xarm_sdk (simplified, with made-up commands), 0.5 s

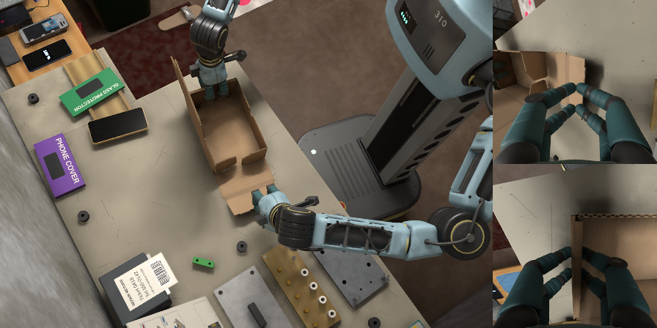R 541 -157 38, 0 7 -100, -2 100 7, 2, tips 18 -9 130, 19 9 130, -19 9 130, -19 -9 130. L 532 184 68, 1 -53 -85, -2 85 -53, 0, tips 18 9 130, 19 -6 129, -19 -6 130, -19 8 130. Base. Camera 745 471 1114, -18 -35 -92, -93 35 5
right.set_servo_cartesian([540.9, -156.9, 37.6, 175.9, 0.2, -178.7])
right.set_gripper_position(17)
right.move_thumb(18.5, -9.1, 129.9)
right.move_index(18.6, 9.4, 130.4)
right.move_middle(-18.6, 9.0, 130.2)
right.move_ring(-18.6, -9.5, 130.2)
left.set_servo_cartesian([532.3, 184.1, 67.6, -147.8, 0.0, -178.9])
left.set_gripper_position(0)
left.move_thumb(18.1, 8.7, 130.3)
left.move_index(18.6, -5.8, 129.5)
left.move_middle(-18.6, -5.9, 129.8)
left.move_ring(-18.6, 7.9, 130.3)
base.move(0.0, 0.0, 0.0)

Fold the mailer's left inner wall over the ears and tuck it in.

right.set_servo_cartesian([539.5, -155.5, 31.8, 175.8, 0.0, -178.7])
right.set_gripper_position(0)
right.move_thumb(18.5, 18.0, 113.3)
right.move_index(18.6, -29.2, 98.7)
right.move_middle(-18.6, -28.8, 99.3)
right.move_ring(-18.6, 29.5, 99.3)
left.set_servo_cartesian([509.1, 207.6, 21.0, -146.1, -0.1, -178.9])
left.set_gripper_position(22)
left.move_thumb(18.1, 9.2, 131.0)
left.move_index(18.6, -10.0, 130.9)
left.move_middle(-18.6, -10.1, 131.3)
left.move_ring(-18.6, 9.7, 130.9)
